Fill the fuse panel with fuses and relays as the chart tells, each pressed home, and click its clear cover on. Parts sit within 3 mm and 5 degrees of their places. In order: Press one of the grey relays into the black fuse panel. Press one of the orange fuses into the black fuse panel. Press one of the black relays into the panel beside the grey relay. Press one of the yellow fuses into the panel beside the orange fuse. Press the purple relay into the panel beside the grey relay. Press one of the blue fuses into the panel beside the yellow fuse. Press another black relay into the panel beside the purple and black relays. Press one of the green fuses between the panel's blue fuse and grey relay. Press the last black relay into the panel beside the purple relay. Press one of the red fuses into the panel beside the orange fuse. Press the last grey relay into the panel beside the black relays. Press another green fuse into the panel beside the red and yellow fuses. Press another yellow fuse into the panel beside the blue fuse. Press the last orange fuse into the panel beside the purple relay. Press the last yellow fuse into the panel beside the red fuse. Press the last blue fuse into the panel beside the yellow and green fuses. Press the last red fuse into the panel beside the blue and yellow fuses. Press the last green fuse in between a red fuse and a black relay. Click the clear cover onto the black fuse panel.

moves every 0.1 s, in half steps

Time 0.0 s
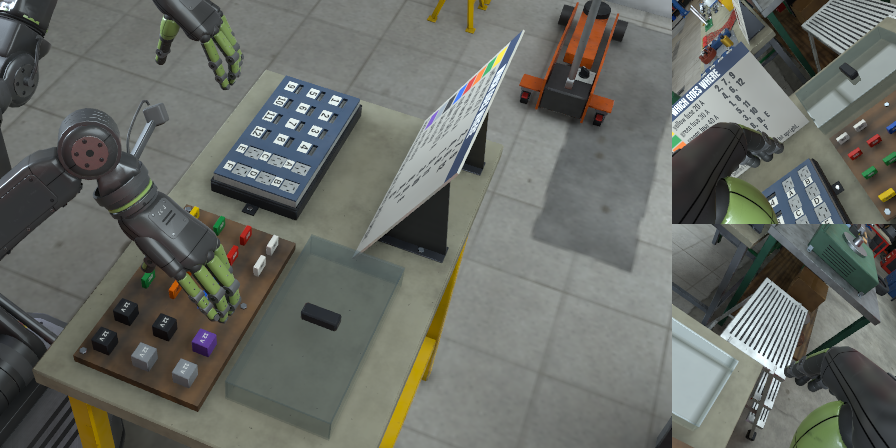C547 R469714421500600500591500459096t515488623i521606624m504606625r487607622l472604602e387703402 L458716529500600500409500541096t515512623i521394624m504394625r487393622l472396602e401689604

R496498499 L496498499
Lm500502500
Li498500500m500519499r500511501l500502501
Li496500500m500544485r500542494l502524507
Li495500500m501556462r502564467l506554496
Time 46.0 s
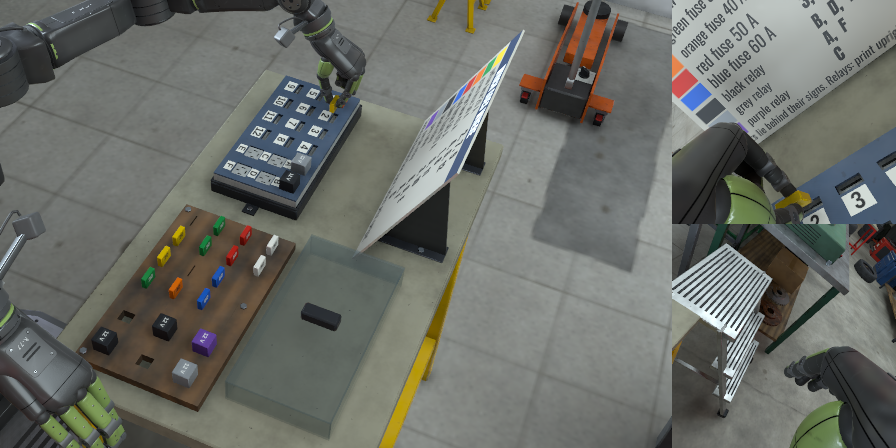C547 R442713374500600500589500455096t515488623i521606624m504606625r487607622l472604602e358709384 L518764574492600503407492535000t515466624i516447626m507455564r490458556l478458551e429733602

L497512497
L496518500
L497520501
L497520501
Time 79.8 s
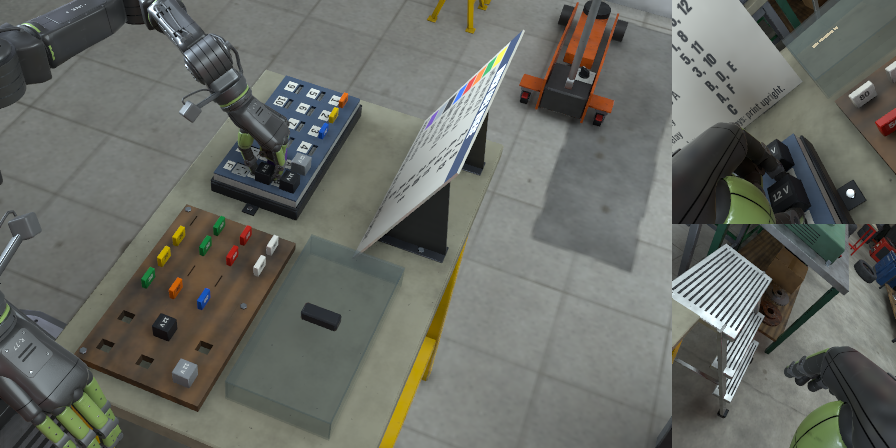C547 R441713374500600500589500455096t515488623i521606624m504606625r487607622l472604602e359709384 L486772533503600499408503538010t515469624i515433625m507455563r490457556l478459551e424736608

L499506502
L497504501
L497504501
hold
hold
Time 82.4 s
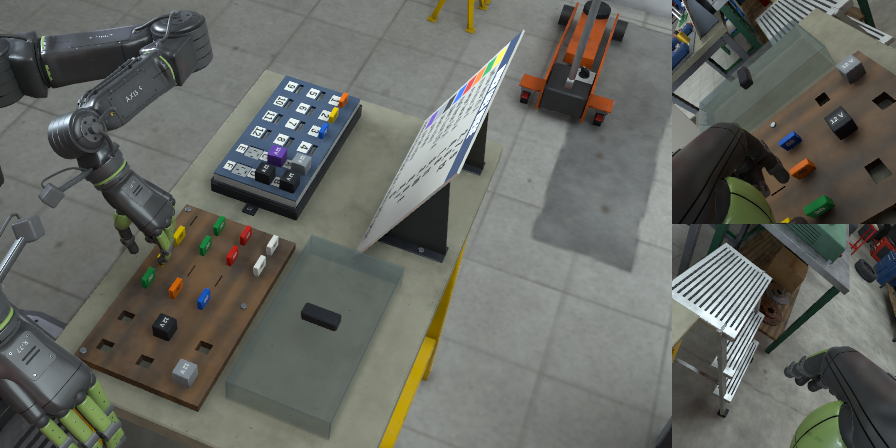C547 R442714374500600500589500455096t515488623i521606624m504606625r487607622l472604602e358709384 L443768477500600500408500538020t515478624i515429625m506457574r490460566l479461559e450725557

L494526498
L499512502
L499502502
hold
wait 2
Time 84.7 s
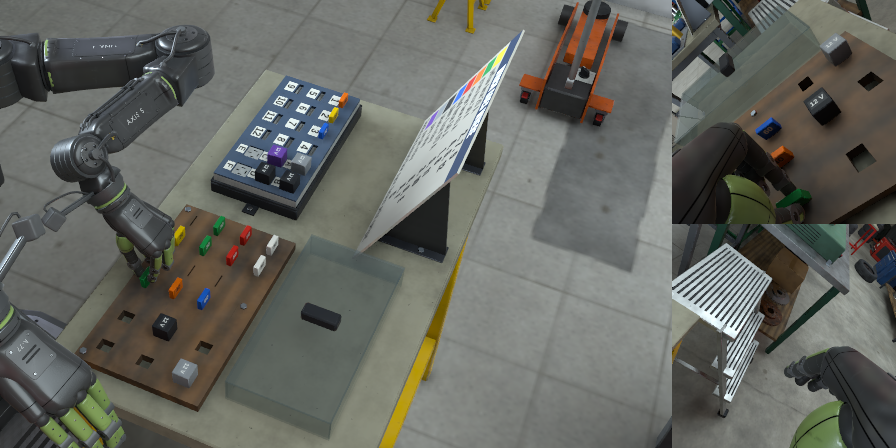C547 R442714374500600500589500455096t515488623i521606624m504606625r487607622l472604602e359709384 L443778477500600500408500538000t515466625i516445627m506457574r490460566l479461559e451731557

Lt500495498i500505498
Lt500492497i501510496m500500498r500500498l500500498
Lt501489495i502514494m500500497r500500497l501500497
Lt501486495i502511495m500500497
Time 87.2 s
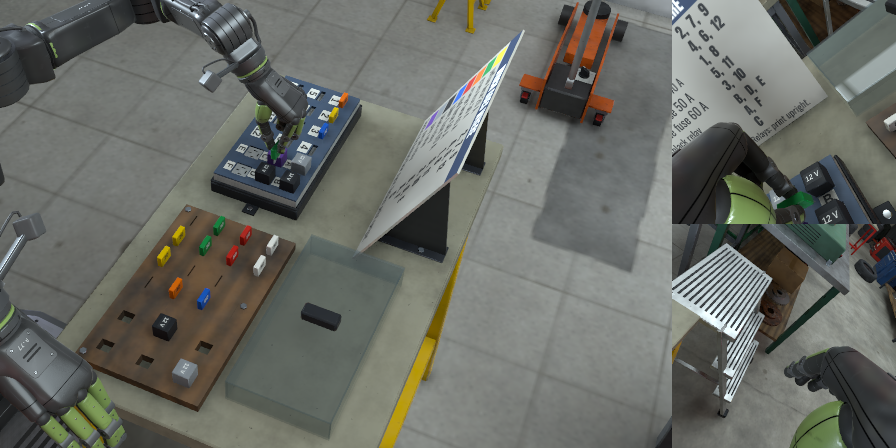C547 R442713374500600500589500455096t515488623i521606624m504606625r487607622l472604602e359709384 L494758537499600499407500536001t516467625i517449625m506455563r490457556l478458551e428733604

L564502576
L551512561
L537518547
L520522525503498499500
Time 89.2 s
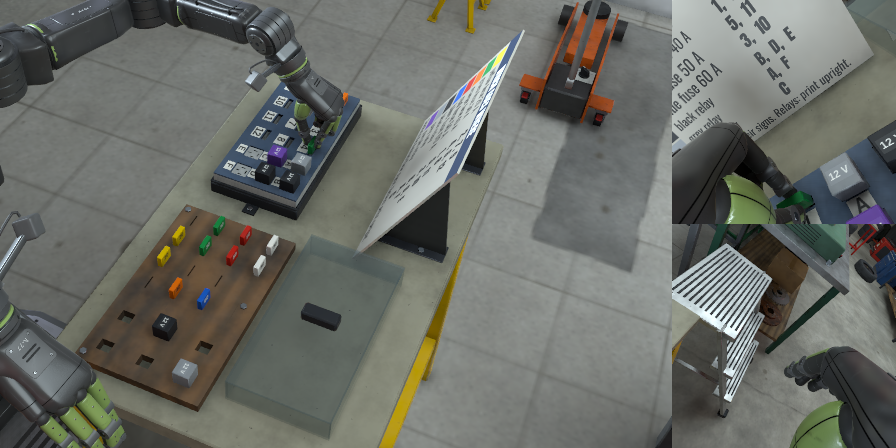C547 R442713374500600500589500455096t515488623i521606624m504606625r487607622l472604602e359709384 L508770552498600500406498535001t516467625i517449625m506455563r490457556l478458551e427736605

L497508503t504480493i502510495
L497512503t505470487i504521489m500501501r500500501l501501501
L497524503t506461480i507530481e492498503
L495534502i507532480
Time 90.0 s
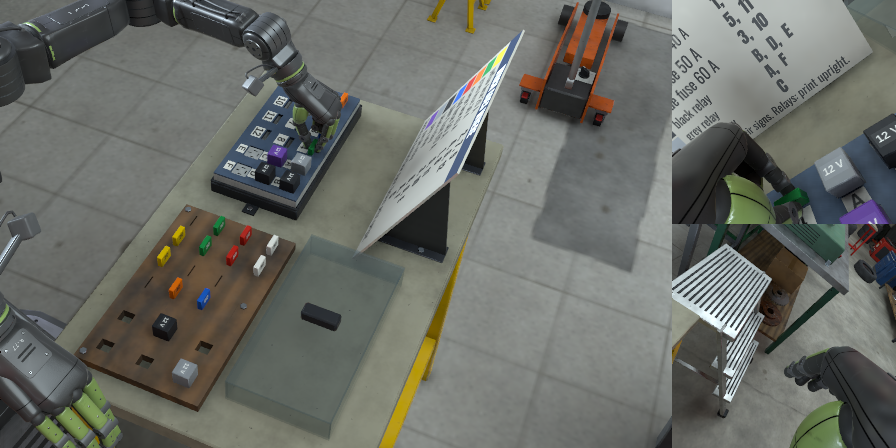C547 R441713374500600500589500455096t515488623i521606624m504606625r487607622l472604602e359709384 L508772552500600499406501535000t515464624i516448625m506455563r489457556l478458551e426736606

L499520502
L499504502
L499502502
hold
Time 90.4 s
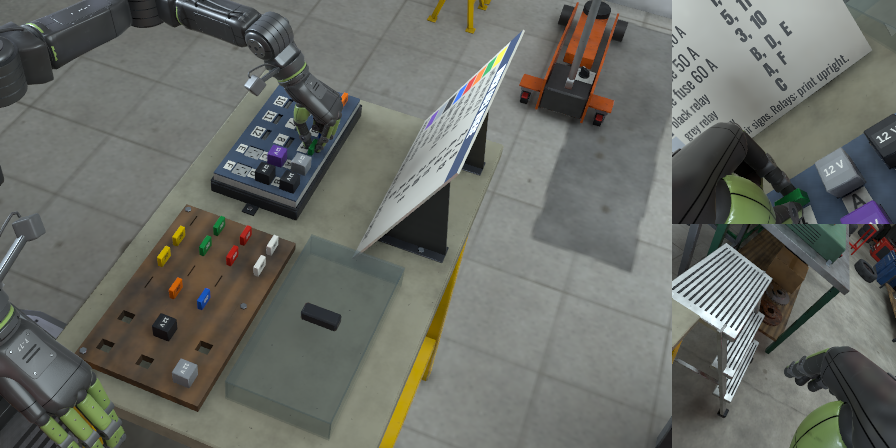C547 R442714374500600500589500455096t515488623i521606624m504606625r487607622l472604602e359709384 L508772552498600500406498535000t515465624i516448625m506455563r489457556l478458551e426736605

hold
L499498502t503471487i506528485
L499496502t501490497i502510496
L499492502t500501500i500499500
L497484501t500503500i500497500
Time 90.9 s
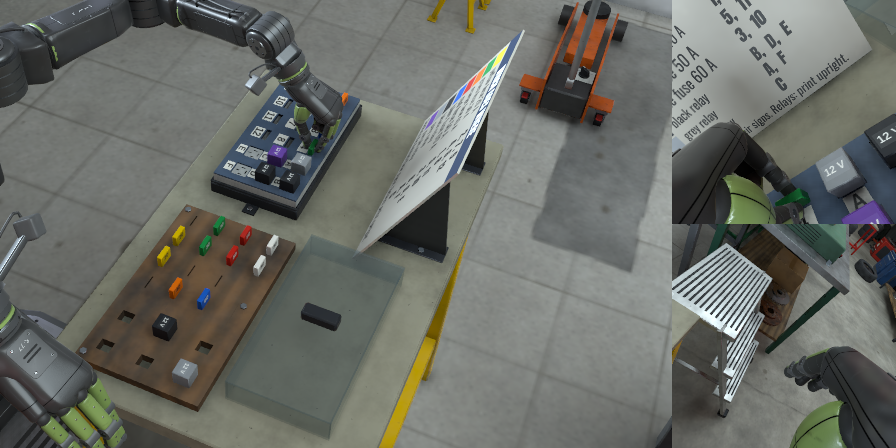C547 R442714374500600500589500455096t515488623i521606624m504606625r487607622l472604602e359709384 L508772552498600500406498535000t516466624i517446626m506455563r489457556l478458551e427736605

L497468497t499504500i499495500
L494454489t499515500i498481499m500499503r500500503l501502502
L479456466t500516499i499479499m500501504r500501504l500501503
L466466441t500511500i499485500m500501508r500502507l500501504
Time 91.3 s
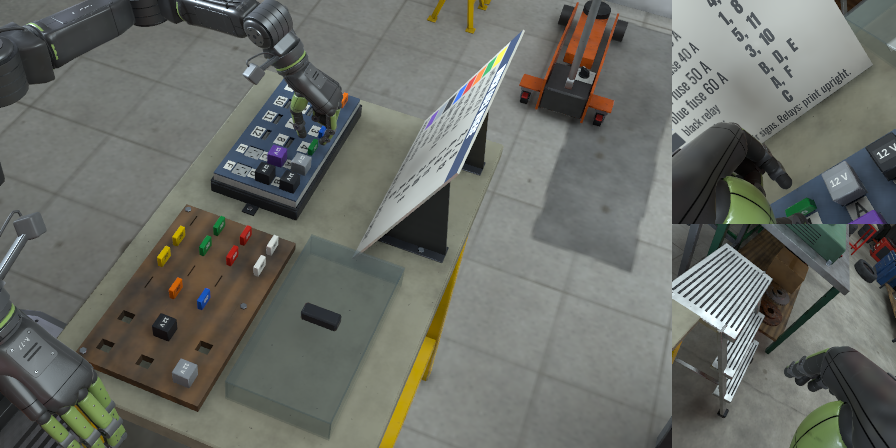C547 R442713374500600500589500455096t515488623i521606624m504606625r487607622l472604602e358709384 L506764549498600500406498535020t515478624i515431625m506455565r490458558l478459553e428734604

L455480424t500503500r500501504l500501503
L450490415m500500506r500499504l501502504e516492483
L448494410498502499500m500500504r500500502e520486476
L447496412m500500502r500500502l501501503
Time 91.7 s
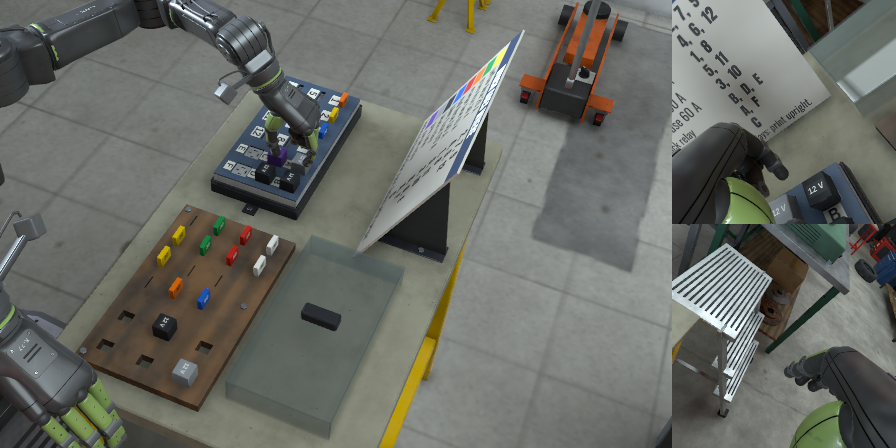C547 R442714374500600500589500455096t515488623i521606624m504606625r487607622l472604602e359709384 L496762531498600500407498536026t515481624i515425626m506456573r490458564l478461557e432732600

L449498413m500500501
L448498410m500500501r500500501l500500502
L448498410501502498500r500501501
L449498413
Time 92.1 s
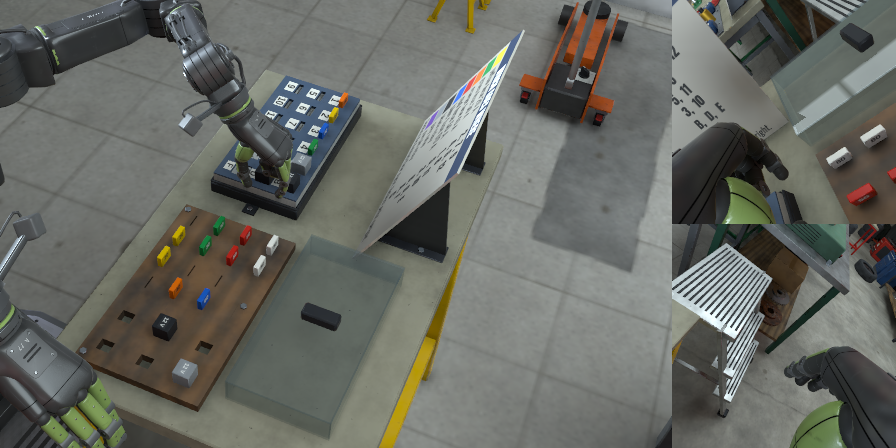C547 R442713374500600500589500455096t515488623i521606624m504606625r487607622l472604602e359709384 L485762511499600500407499536026t515481624i515425626m506457574r490459565l478461559e439731591

L448498414r500501501
L449498413e532482431
L449498413
L449496413498502499500
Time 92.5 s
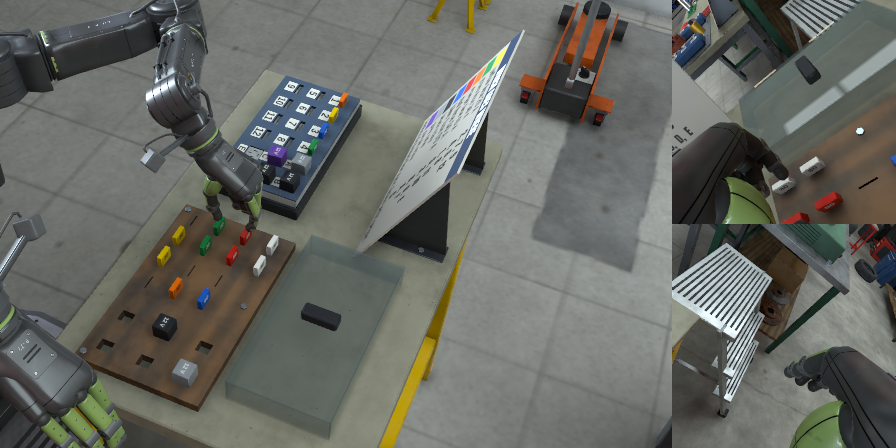C547 R442714374500600500589500455096t515488623i521606624m504606625r487607622l472604602e359709384 L474762491499600500407499536026t515481624i515425626m506457574r490460566l478461560e446728576

L449496413
L447498412
L449498413e514484406
L449500413e508482406
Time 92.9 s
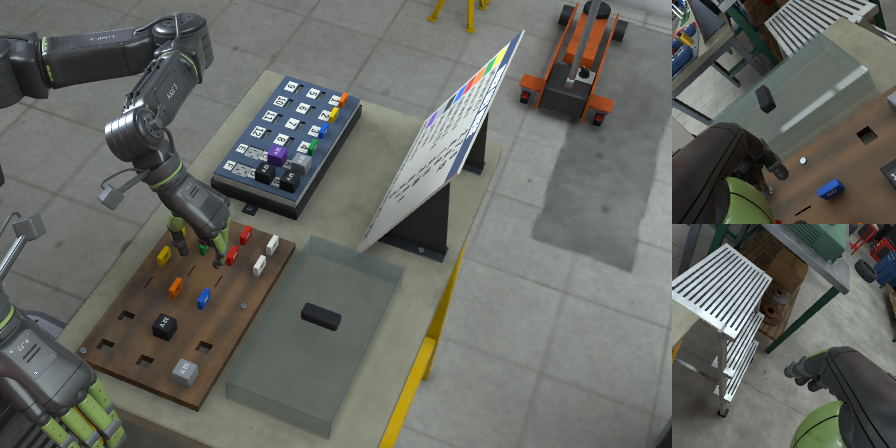C547 R442713374500600500589500455096t515488623i521606624m504606625r487607622l472604602e359709384 L463762471499600500407499537026t515481624i515425626m506457574r490460566l478461560e450725556

L450506415501502498500
L452514420
L463530442498500499500
L479540468
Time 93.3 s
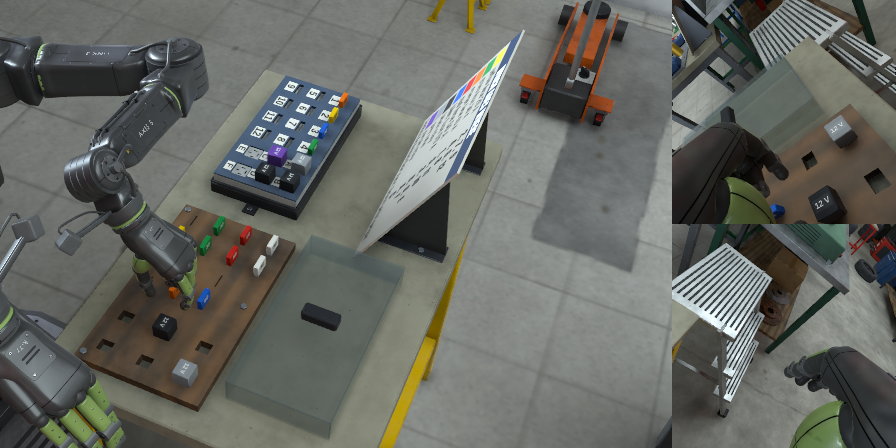C547 R442714374500600500589500455096t515488623i521606624m504606625r487607622l472604602e358709384 L454765454500600500407500538026t515481624i515425626m506457574r490460566l478461560e450725538

L490536487
L496526499
hold
L499502502
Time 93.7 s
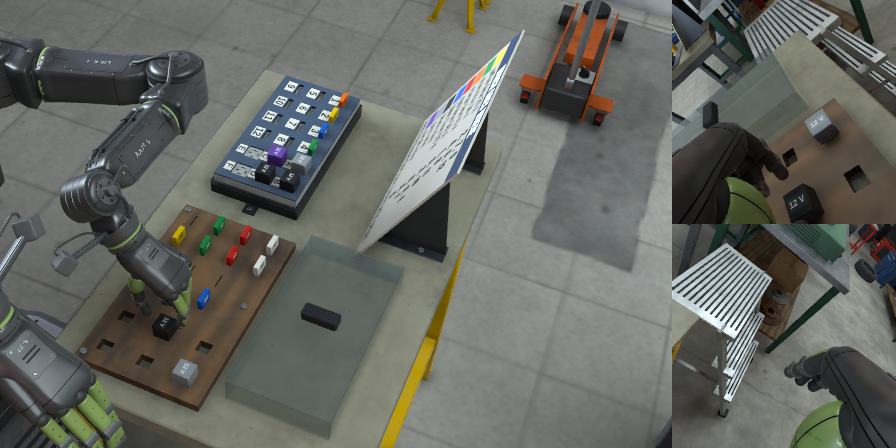C547 R442714374500600500589500455096t515488623i521606624m504606625r487607622l472604602e358709384 L453772452500600500407500537026t515481624i515425626m506457574r490460566l478461560e450729536

hold
hold
L499514504t500495500i500506500
L499530504
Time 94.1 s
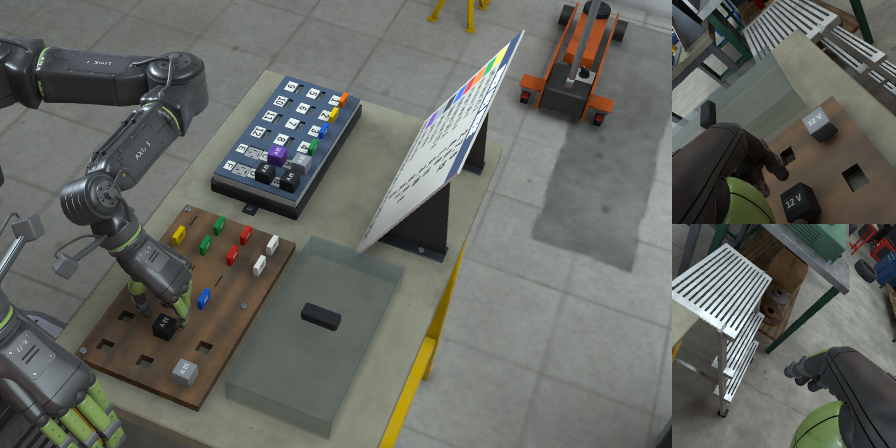C547 R442714374500600500589500455096t515488623i521606624m504606625r487607622l472604602e358709384 L452774452500600500407500538022t515479624i515427626m506457574r490460566l478461560e451729536

L500528504t500495500i500506500e501510503
L501516503t500496500i500507500
L499506502t500496500i500506500
Lt500496500i500507500
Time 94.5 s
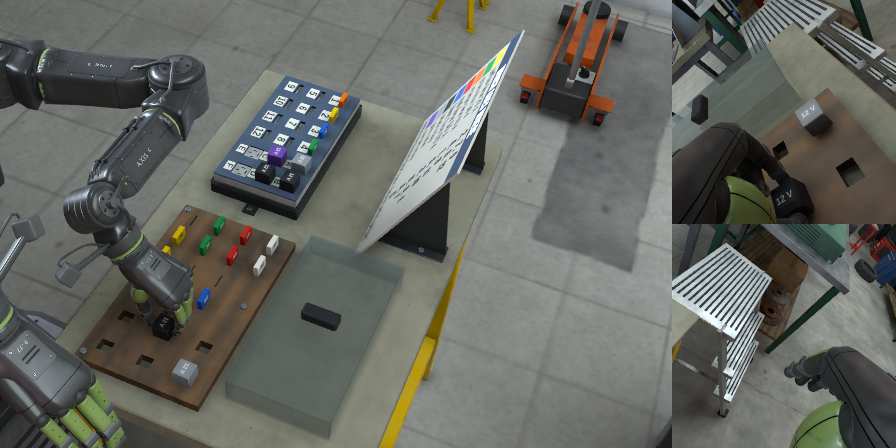C547 R442714374500600500589500455096t515488623i521606624m504606625r487607622l472604602e358709384 L453778453500600500407500538014t515475625i515434626m506457574r490460566l478461560e451731536

Lt500499500i500503499
Lt501491498i502510497m500500499r500500499l501500499
Lt501483495i503518494m500500497r500500497l501500497
L499496504t502478493i504521492
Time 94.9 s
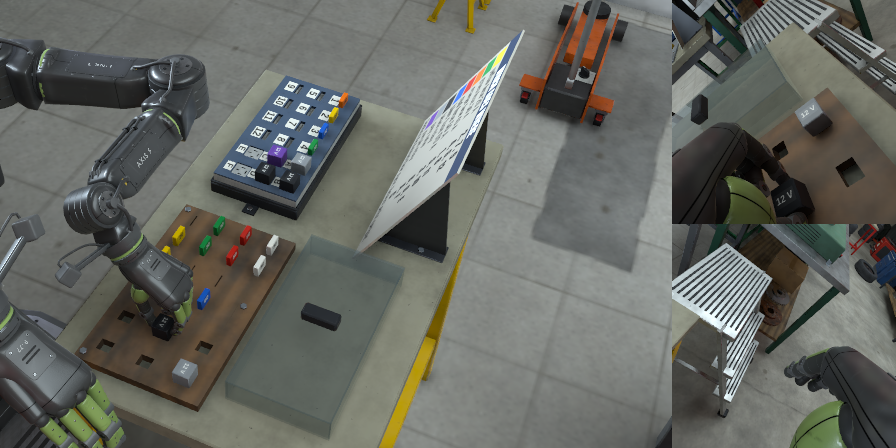C547 R442714374500600500589500455096t515488623i521606624m504606625r487607622l472604602e358709384 L453778453500600500407500538012t515473624i516436625m506456572r490460564l479461558e451731536

L499480504m500500497r500500497
L499460504t502479493i503522492m500500497r500500497l501499497
L501440507m500500497
L503430519m500500497r500500497
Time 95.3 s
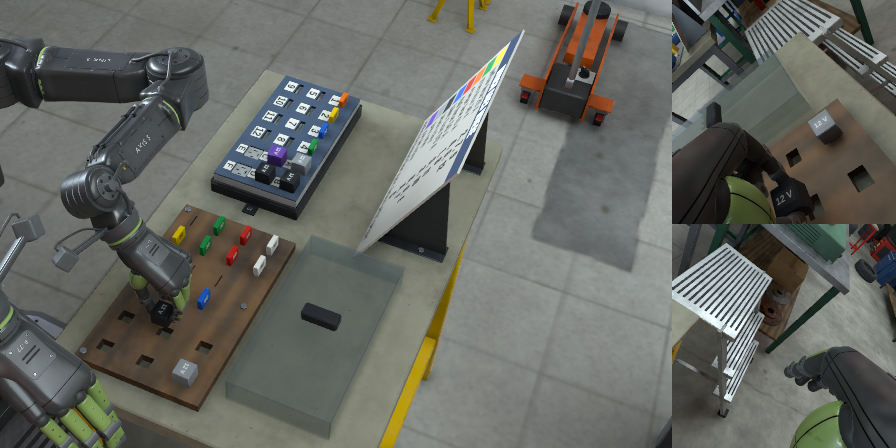C547 R442714374500600500589500455096t515488623i521606624m504606625r487607622l472604602e358709384 L453768454500600500407500538012t515473624i515436625m506456569r490460561l479460555e450728537

L513428544m500500497r500499497l500500498
L521440571e500472569
L526462590m500500497r500499497l500500498e498484590
L527482599
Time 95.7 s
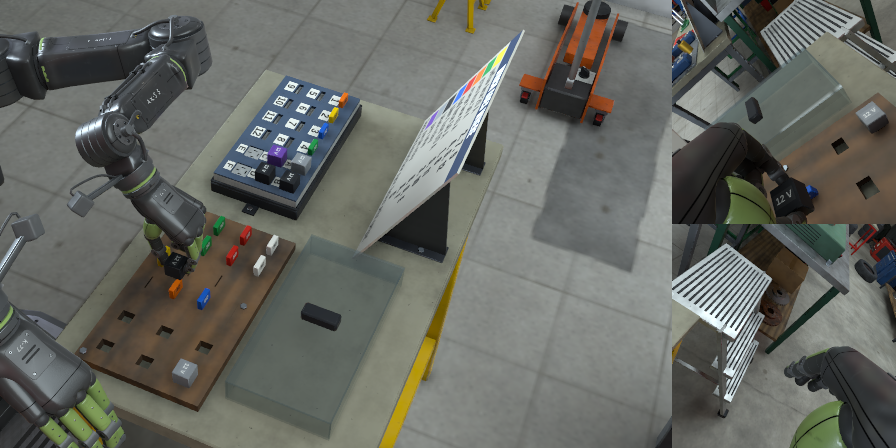C547 R442714374500600500589500455096t515488623i521606624m504606625r487607622l472604602e358709384 L458758470500600500407500538012t515473624i515436625m507456566r490459558l479460553e450722551

L527494604
L530498603m500499498r500499499l500499499
L530498603
L528498602
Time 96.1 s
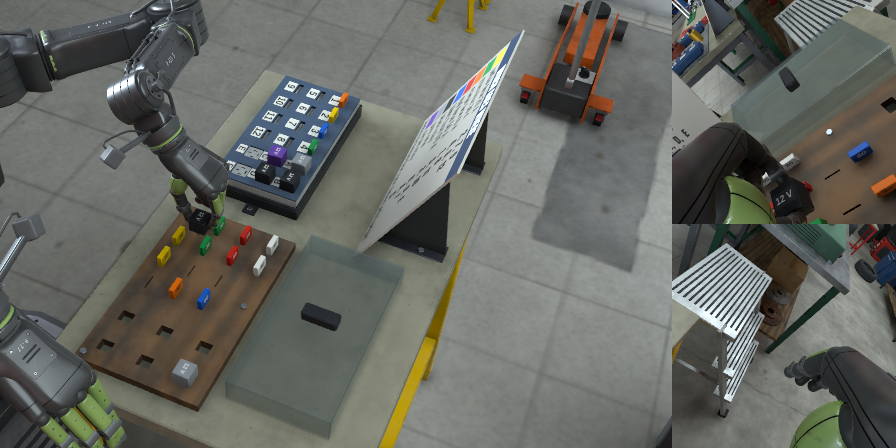C547 R442714374500600500589500455096t515488623i521606624m504606625r487607622l472604602e358709384 L464758492500600499407500538012t515473624i515436625m507455563r490458557l478459551e446726574

L528498602r500499499l500499499e457512597
L528498602
L526498601502502501500
L527498599
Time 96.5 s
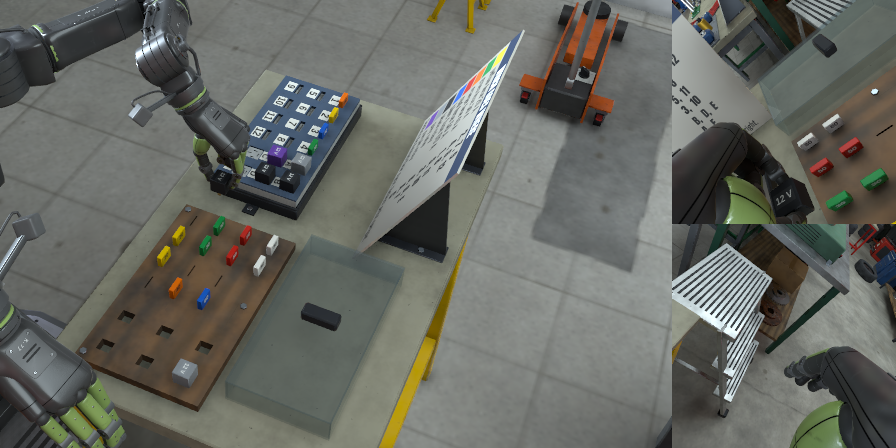C547 R442713374500600500589500455096t515488623i521606624m504606625r487607622l472604602e359709384 L470758515500600500408500539012t515473624i515436625m507455563r490458556l478459551e435730595

L529498600
L529498600
L527500599
L526502597
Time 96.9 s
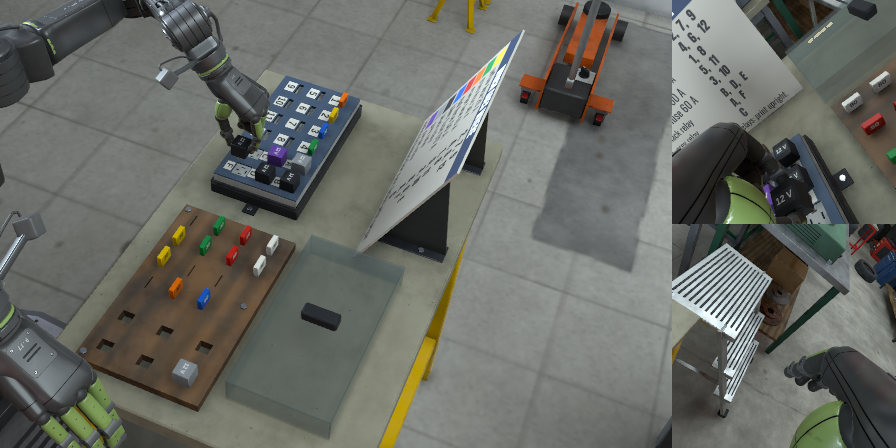C547 R442713374500600500589500455096t515488623i521606624m504606625r487607622l472604602e359709384 L477758537500600500408500539012t515473624i515436625m507455563r490458556l478458551e422734609

L521508582
L517514561
L508520533
L501520513
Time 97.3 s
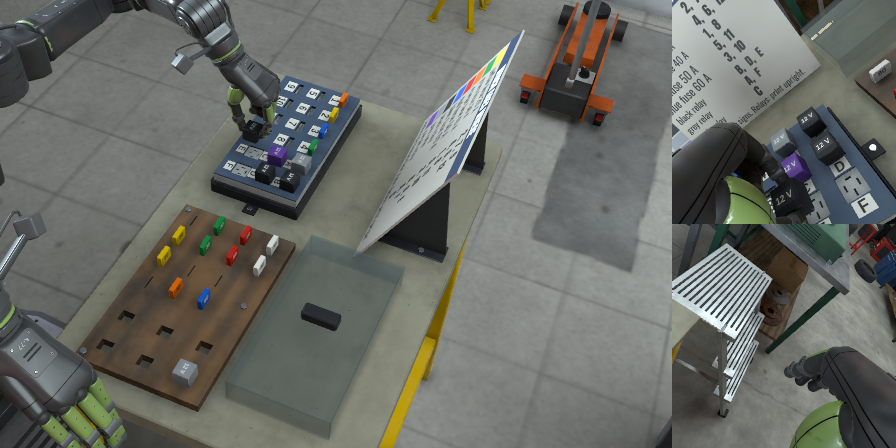C547 R442713374500600500589500455096t515488623i521606624m504606625r487607622l472604602e359709384 L480762549500600500408500539012t515473624i515436625m507455563r490458556l478458551e413736615

L499510502
L498500499
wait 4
L497496497
hold
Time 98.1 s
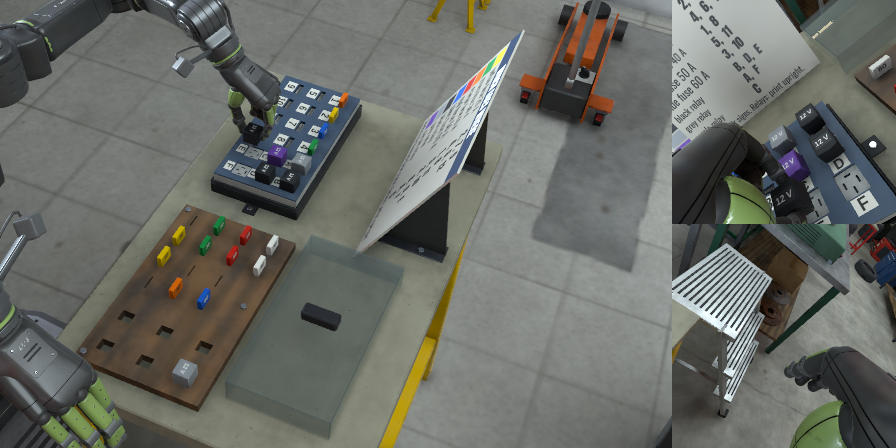C547 R442713374500600500589500455096t515488623i521606624m504606625r487607622l472604602e359709384 L480763549500600500408500538012t515473624i515436625m507455563r490458556l478458551e412736616

L496496499
hold
hold
L498506499t502475491i504526490r499499500
L499518497t504465486i507534484
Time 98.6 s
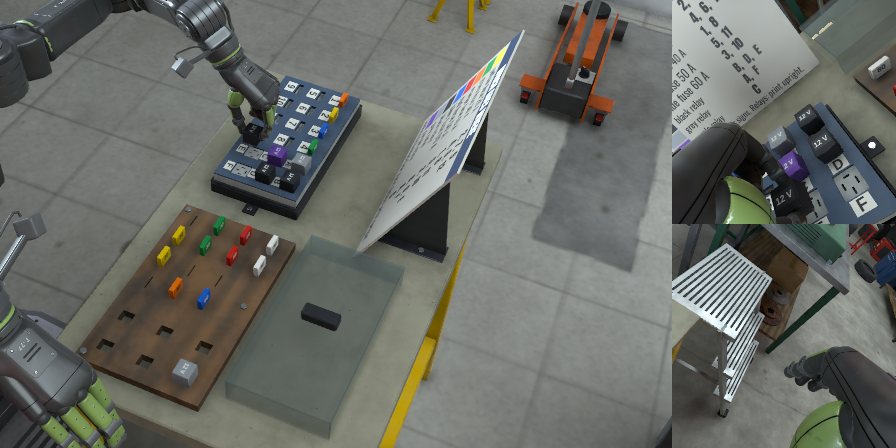C547 R442713374500600500589500455096t515488623i521606624m504606625r487607622l472604602e359709384 L480764549500600500408500539012t515473624i515436625m507455563r490458556l478458551e412736616

L499522497t504464485i507536483
L498524499i507536482
L498528499t504463484
L498530499
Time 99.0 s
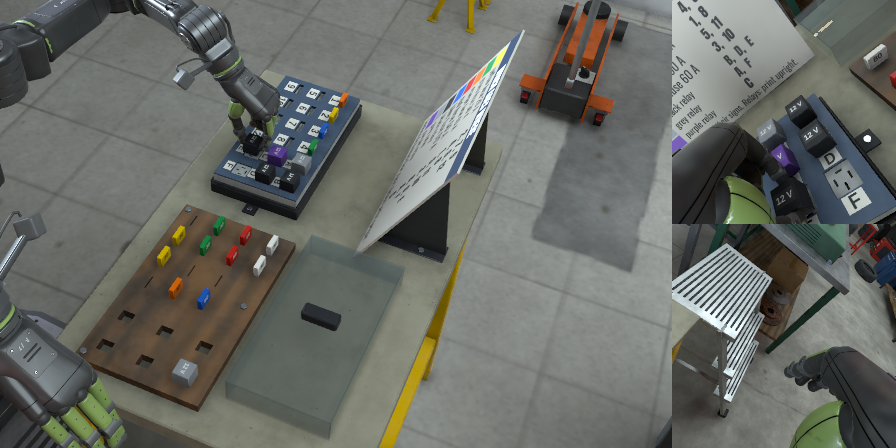C547 R442713374500600500589500455096t515488623i521606624m504606625r487607622l472604602e359709384 L481769548500600500408500538012t515473624i516437625m507455563r490457556l478458551e411736616

L495536502
L494542504
L496542505
L495532502
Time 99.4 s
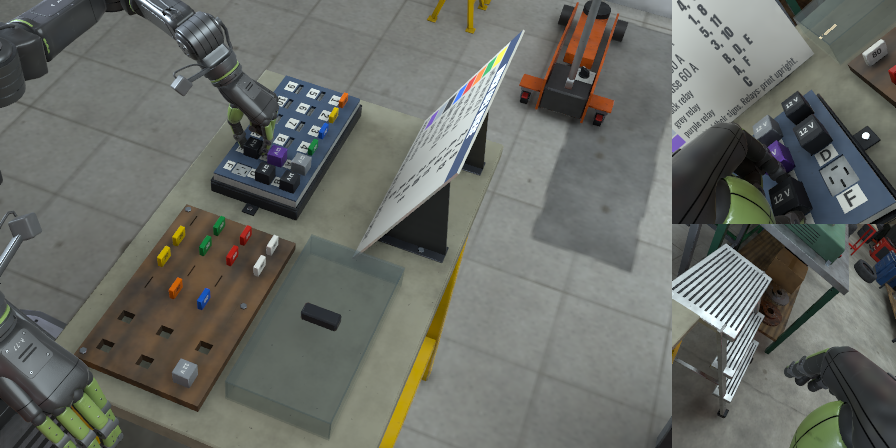C547 R441713374500600500589500455096t515488623i521606624m504606625r487607622l472604602e359709384 L480772548502600499408503538011t514472624i516436625m507455563r490457556l478458551e410737617

L497520501
L497506501
L497504501
hold
